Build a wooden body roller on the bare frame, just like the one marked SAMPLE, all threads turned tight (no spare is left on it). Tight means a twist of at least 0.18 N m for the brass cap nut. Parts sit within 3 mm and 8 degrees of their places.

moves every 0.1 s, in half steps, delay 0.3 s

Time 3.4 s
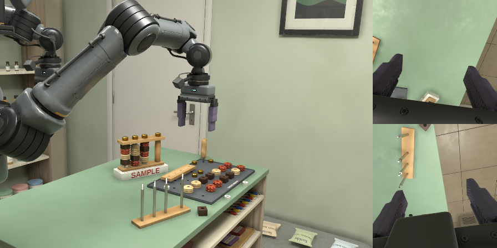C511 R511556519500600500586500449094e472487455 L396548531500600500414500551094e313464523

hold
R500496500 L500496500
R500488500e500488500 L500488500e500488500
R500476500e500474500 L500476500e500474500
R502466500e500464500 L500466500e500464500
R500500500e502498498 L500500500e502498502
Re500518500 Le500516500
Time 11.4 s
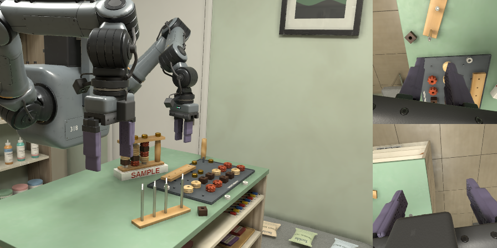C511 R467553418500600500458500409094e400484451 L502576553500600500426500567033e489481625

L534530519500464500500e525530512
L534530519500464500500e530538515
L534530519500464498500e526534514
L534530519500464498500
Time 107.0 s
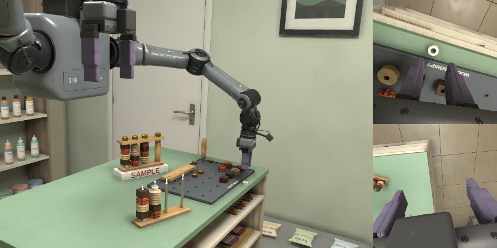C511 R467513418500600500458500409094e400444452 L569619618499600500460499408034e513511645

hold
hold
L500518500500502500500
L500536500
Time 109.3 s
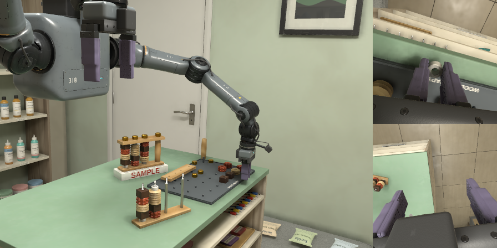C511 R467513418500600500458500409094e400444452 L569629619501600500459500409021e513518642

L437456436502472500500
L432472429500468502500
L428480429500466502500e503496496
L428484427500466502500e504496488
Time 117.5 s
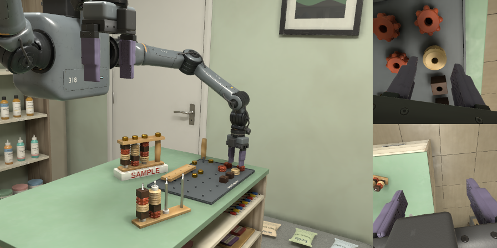C511 R467513418500600500458500409094e400444451 L562624646500600500565500424052e504511664

L500538500
L500522500
hold
hold
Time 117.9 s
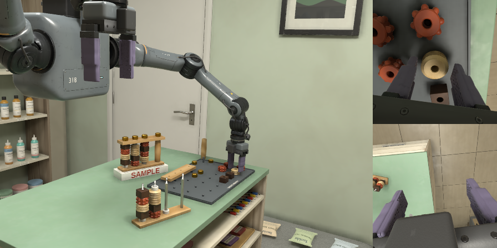C511 R467513418500600500458500409094e400444451 L562632646500600500565500424052e505515661

L500500502500498500460
L500500500500498500460
L500500500500500500460
hold
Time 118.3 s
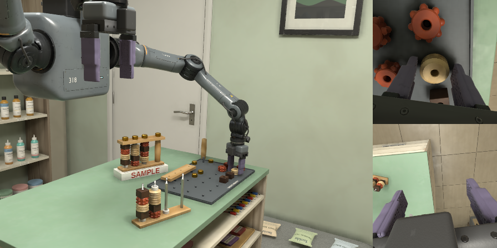C511 R467513418500600500458500409094e400444451 L562634646500600500565500424052e506517660

hold
L500500500500500500460
L500500500
hold
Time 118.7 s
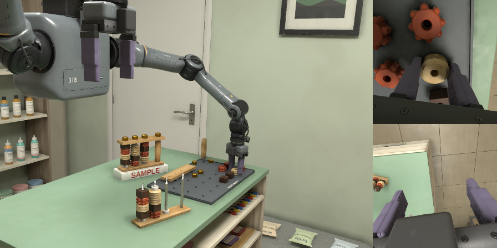C511 R467513418500600500458500409094e400444451 L562634646500600500566500425038e506517660

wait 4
L500474500
L497446495
L484434473
L465438448
L452452428e491472519
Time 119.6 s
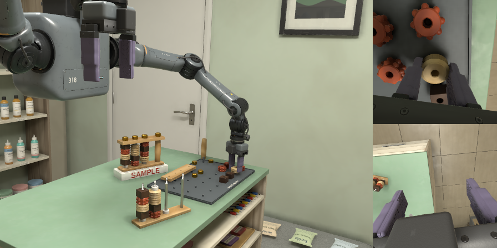C511 R467513418500600500458500409094e400444451 L562630646501600500566500425038e505515661

L445468421e499478506
L444476417
L444478417
L444480415
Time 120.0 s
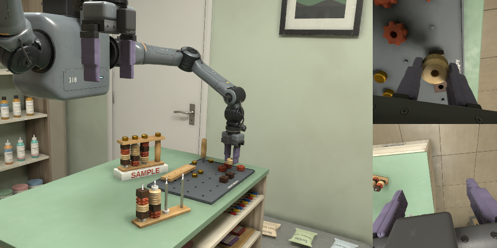C511 R467513418500600500458500409094e400444451 L554618633501600500566500425038e502508668

L444480415
L442480417
L444478417e521492465
L444480417e525492455
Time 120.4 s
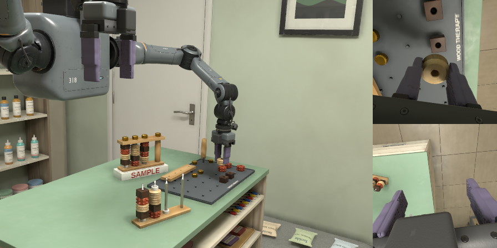C511 R467513418500600500458500409094e400444451 L543613617501600500566500425038e503506667

L444478417e525494451
L442480417e524496449
L444480417e525498439
L444478417e524496435
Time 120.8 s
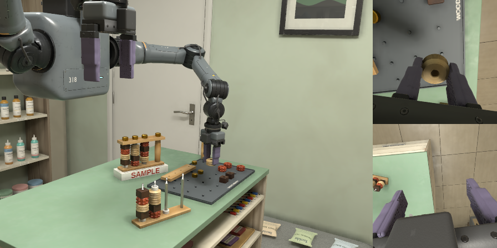C511 R467513418500600500458500409094e400443451 L530609598501600500566500425038e507505659

L444478415e523496427
L443480419e522496422
L444480417
Re502500500 L444480417e512484409
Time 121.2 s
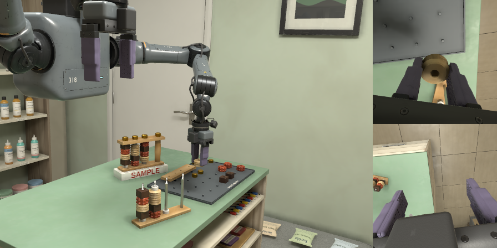C511 R467513418500600500458500409094e400444451 L515603577501600500566500425038e513504646

L444478415e506470402
L444480415e500480403
L444484417e495490408
L443490421e486478403
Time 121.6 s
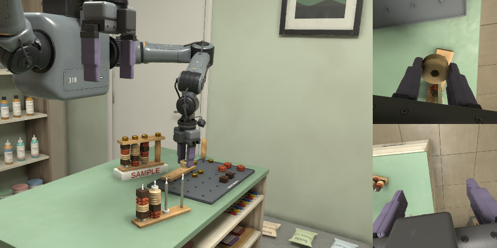C511 R467513418500600500458500409094e400444451 L503599559500600500566500425038e516502627

L449492424e483478411
L460498440e484494433
L472502457
L485500480
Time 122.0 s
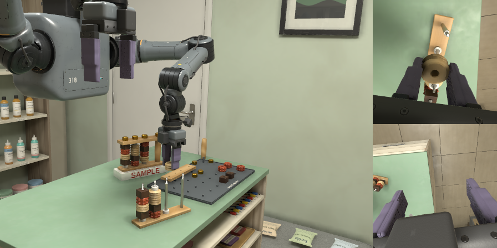C511 R467513418500600500458500409094e400444451 L490596541500600500566500425038e515497605

hold
hold
hold
L514510512
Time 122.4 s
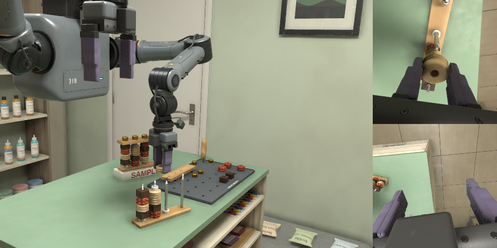C511 R467512418500600500458500409094e400444452 L485596533500600500566500425038e512497594

L527520522
L522528517
L507532507
L500534500
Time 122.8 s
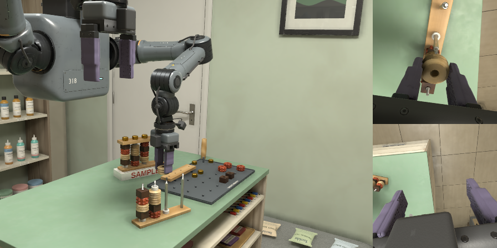C511 R467513418500600500458500409094e400444452 L487597535500600500566500425038e513497595

L500534500
L500540500
L500546500
L500556500
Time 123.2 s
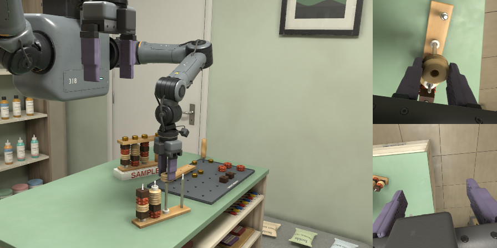C511 R467513418500600500458500409094e400444452 L489604536500600500566500425038e513501597

L500560500e494530487
L500556500e494530489
L500546500500500500512
L500526500
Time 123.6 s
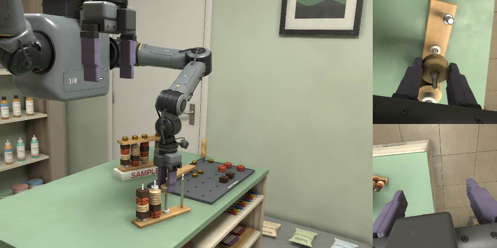C511 R467513418500600500458500409094e400444452 L489616536500600500566500425038e513508595

hold
L502500500
hold
hold
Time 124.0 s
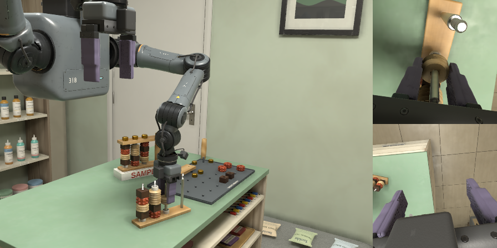C511 R467513418500600500458500409094e400444451 L489624536500600500566500425038e511514593

L498500500
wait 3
L500474500
L500444500
L504418501
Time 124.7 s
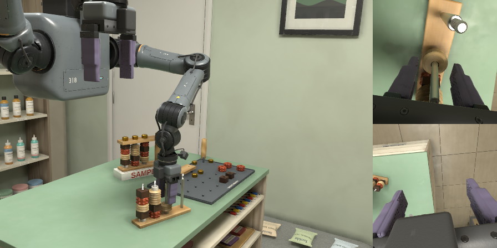C511 R467513418500600500458500409094e400444451 L489624536500600500566500425050e512514593

L502406502e508436517
L508408515e510434530
L517426535
L531464563
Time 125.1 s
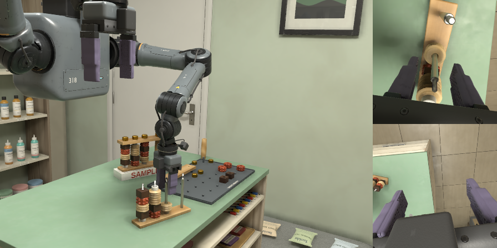C511 R467513418500600500458500409094e400444451 L489613536500600500566500425050e513508596

L540498583
L545514592
L545518592e504500598
L545520592e496500592
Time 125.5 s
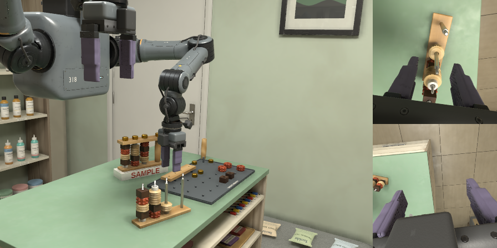C511 R467513418500600500458500409094e399443451 L493597544500600500566500425050e515497606

L545520592e492502596
L545518592e486502595
L545518592e481504590
L545518592e475508585
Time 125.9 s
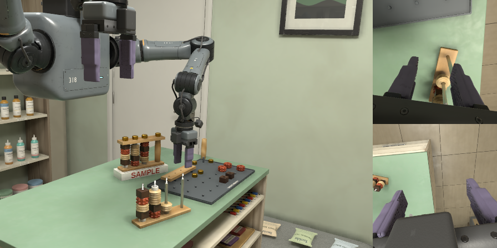C511 R467513418500600500458500409094e400444451 L503601565500600500566500425050e516497628

L545518592e471514589
Re500498500 L545518592e465522586
L545520592
L545520594
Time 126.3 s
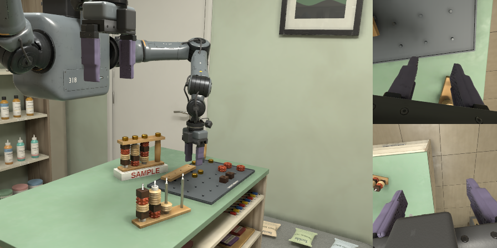C511 R467513418500600500458500409094e400444451 L513605585500600500566500425050e512498648

L547516590
Re498500500 L545520590e462518555
L543520591
L545518592
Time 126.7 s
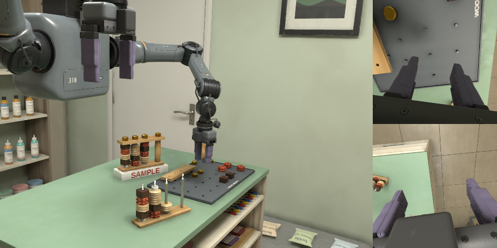C511 R467513418500600500458500409094e400444451 L523609606500600500566500424050e504502666

L547518590
L545518592
L543520591
L542524585
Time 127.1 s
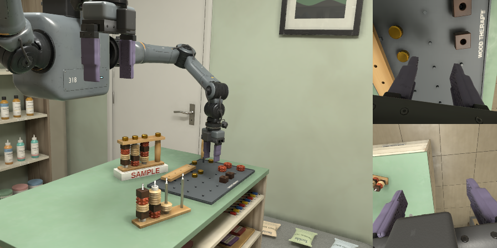C511 R467513418500600500458500409094e400444451 L533613626500600500566500425050e496505676

L539528579
L528532555
L516530531
L506518513
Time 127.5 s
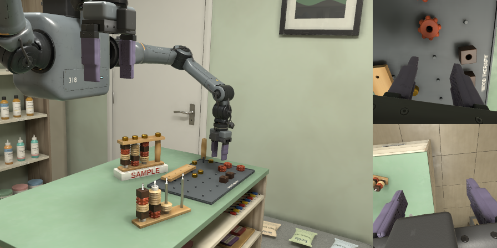C511 R467513418500600500458500409094e400444451 L543618646500600500566500425050e493507680

hold
L500502500
hold
L500504500
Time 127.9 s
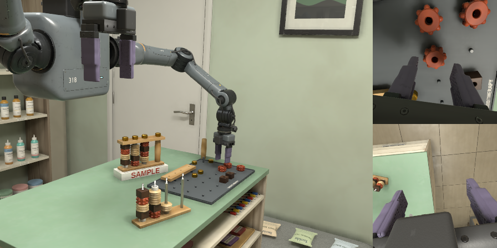C511 R467513418500600500458500409094e400444451 L547624654500600500566500425050e494509678

L500520500
L500538500
L500544500
L500538500
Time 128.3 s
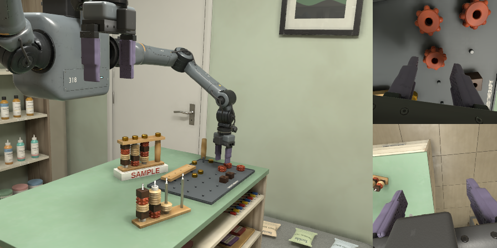C511 R467513418500600500458500409094e400444451 L547625655500600500566500425050e494509678

L500522500
hold
hold
L500498500498502500460
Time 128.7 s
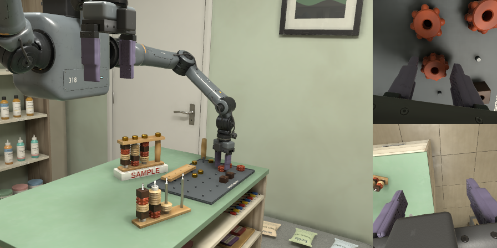C511 R467513418500600500458500409094e400444451 L547632655500600500566500425050e496513675

L500500500500502500460
L502500500500500500460
hold
L500500500500500500462
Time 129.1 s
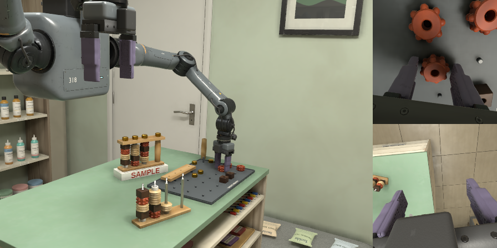C511 R467513418500600500458500409094e400444451 L547634655500600500565500424050e496513675

hold
hold
hold
hold
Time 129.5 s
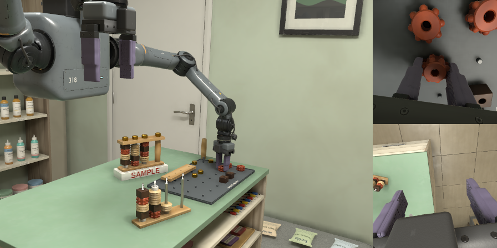C511 R467513418500600500458500409094e400444451 L548634655500600500565500424037e497513674

hold
L500474500
L497446495
L486436474
L472440443
L461452423
L456466415
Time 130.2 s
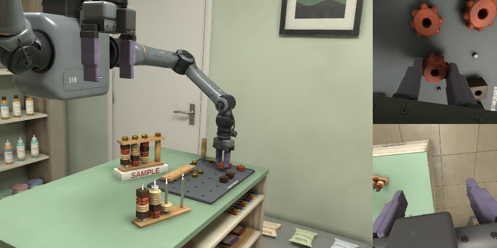C511 R467513418500600500458500409094e400444451 L547628654500600500565500424037e495511677

L455476410
L455478410e519494481
L455480410e526490472
L455480410
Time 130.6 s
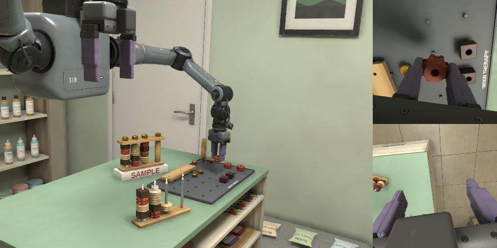C511 R467513418500600500458500409094e400444451 L539617639500600500565500424037e493508680

L455480410
L453480410
L453480410
L455478410e537494443
